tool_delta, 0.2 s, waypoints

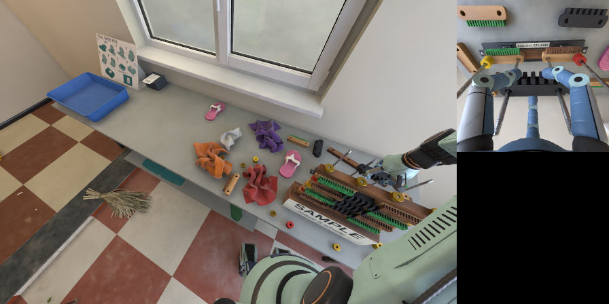R 603 594 273, 7 99 12, -50 -7 86, 46, tips 0 -30 146, 25 11 145, -31 18 147. Base. Camera 774, 0 84 55, 100 0 0

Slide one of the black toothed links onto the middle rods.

R504497541500499500485t500504499i494501499m511493497 B500500500
